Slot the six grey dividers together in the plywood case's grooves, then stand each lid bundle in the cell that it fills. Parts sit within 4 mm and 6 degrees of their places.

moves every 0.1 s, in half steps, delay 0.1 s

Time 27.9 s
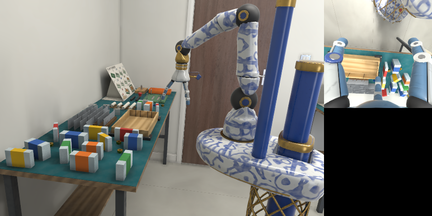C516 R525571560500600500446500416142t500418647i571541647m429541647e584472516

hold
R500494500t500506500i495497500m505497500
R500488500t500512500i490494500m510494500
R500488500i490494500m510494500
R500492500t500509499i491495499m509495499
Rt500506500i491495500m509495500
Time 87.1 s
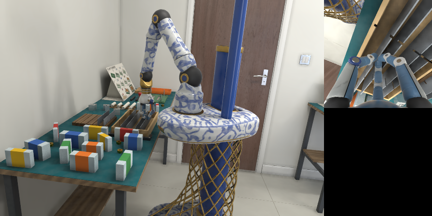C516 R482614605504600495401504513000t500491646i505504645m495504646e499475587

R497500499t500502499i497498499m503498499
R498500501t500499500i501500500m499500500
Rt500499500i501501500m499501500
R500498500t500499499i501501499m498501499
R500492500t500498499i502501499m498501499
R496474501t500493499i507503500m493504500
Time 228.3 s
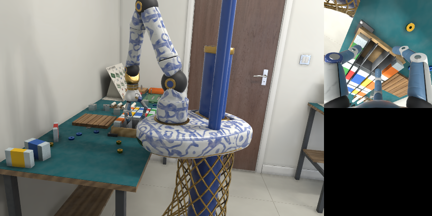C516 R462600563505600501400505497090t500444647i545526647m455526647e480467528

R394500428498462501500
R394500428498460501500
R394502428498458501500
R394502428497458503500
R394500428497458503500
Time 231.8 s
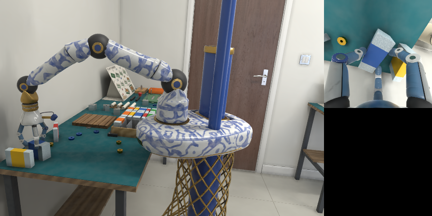C516 R369612496501600502460502408056t500461647i530518647m471518647e439508502

R502460499m510492496
R505436503t500512497i493492498m508492497
R511420509500502500500i495492498m504492498e527450497
R534418531500510500500i496492498
R559428552502518499500
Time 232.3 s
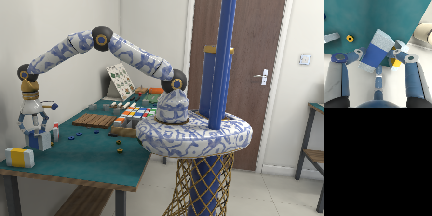C516 R371598497500600501459501409049t500462647i525517646m476517646e442501502

R583448571502526499500i496491498m504491498
R594472580499532498500
R597488583499536498500
R598496585501540497500i497491498m503491498
R600498585501542497500
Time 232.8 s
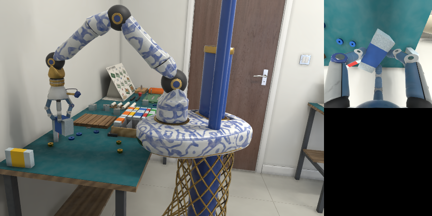C516 R395589519500600501434501425049t500461647i525516646m476516646e460478510

R600500585499544498500
R600500585499546498500i498491498m502491498
R598498585501548497500
R597498583501548497500
R597500583501548496500
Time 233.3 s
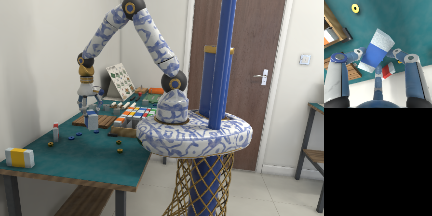C516 R418589539501600501411501454049t500461647i525516646m475516646e471470516

R599500583501546496500
R597498583501544497500
R597498583501542497500
R597500582501540497500
R591500577501534497500
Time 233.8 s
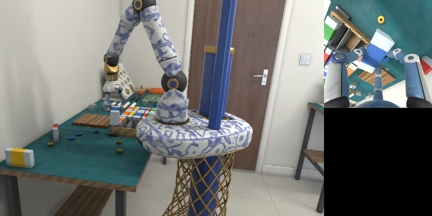C516 R445589563502600500400502496049t500461647i525516646m475516646e482465525

R582500570502528499500
R568502559502520499500
R556506549501514497500
R539512534499510498500
R524514522
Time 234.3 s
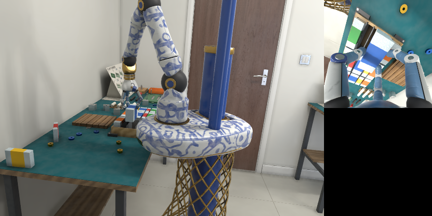C516 R461590577503600499401503513049t500461647i525516646m475516646e485465531

R512510511
hold
hold
hold
R497502499
R495504497m501491498
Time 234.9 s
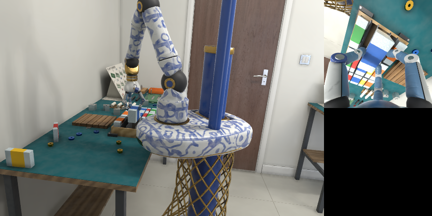C516 R464592579503600499401503515049t500461647i525516646m475516646e484466533

R495510497499500498500
R497516499
R500520500
R501520502
R502522499
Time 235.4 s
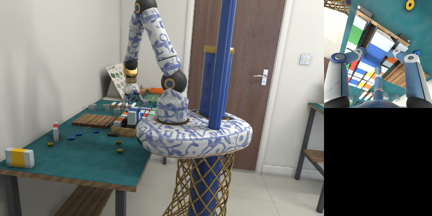C516 R463596579504600499401504515049t500461647i525516646m475515646e481468536

R500526500
R500532500e477516514
R500536500
R500538500
R500538500
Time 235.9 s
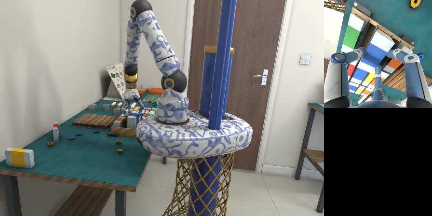C516 R463604579504600499401504515049t500461647i525516646m475515646e475472540

R502532499
R501522497
R500510500
R500504500
hold
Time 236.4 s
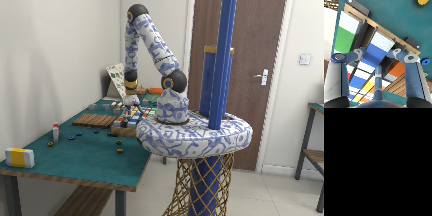C516 R463610579503600499401504515049t500461647i525516646m475515646e473475544

hold
Rt500510497i498495499m502495499
R498498501t500503500i500498500m500498500
R498496501t500499500i501500500m499500500
R498492501t500499500i501500500m499500500
R496474499t500499500i502501500m498501500
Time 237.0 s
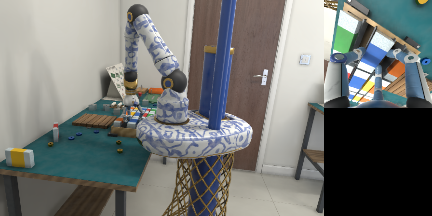C516 R463610579503600499401503515051t500459647i525516646m475516646e473475544

R488458496500498500500t500498500i503501500m497501500
R460456488500496500500t500495500i507504500m493504500
R430466479500492500500t500494499i511506500m489506500
R400480472500488500500t500497499
R384492467500484500500t500501500i507503501m493503501
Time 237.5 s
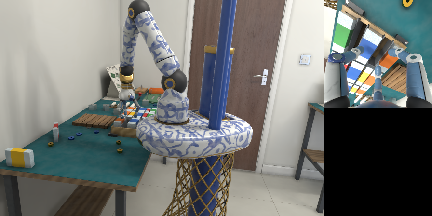C516 R452601576503600499401503511067t500453647i533520646m467520646e472472534

R377500465501482502500t500502500
R374500464501478502500t500502500
R374500464499478503500i501500500
R374500462499478503500
R374502464501476502500e448544475
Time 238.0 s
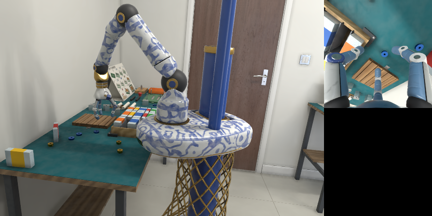C516 R423600567503600500400503495073t500455647i538523647m462522647e461478529

R374500464501476502500
R374500464501478502500
R377500465501480504500
R383502465499482504500
R391502469499484504500
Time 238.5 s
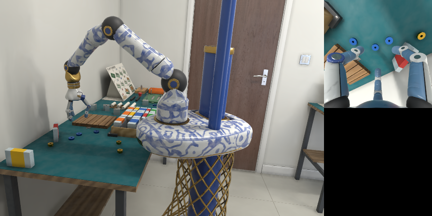C516 R388600555503600501404503473073t500455647i539523647m462522647e445496523

R410506475501488502500
R426510480501492502500
R449516487
R471520495499498503500
R489516499
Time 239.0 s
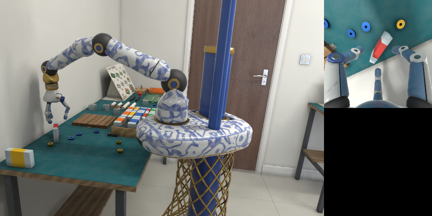C516 R368603549503600501406503466073t500455647i539523647m462522647e437510524

hold
R500500500501500502500
hold
R500500500t500503500i498498500m503499500
R503508497t500508500i493496500m508496500
